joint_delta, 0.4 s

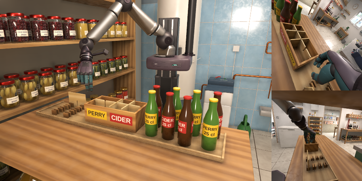R joints 53 52 19 82 34 38 -94, 559 -278 143, 1 2 -100, 90 43 2, 23, tips 15 28 124, 23 66 125, 6 66 125, -10 40 66, -21 39 59. Torso joints 765. Camera 1387 251 410, -91 -31 -28, -32 95 0

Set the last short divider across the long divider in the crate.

R519490455515561411571501t500500500i500500500m500500500r500500500l500500499
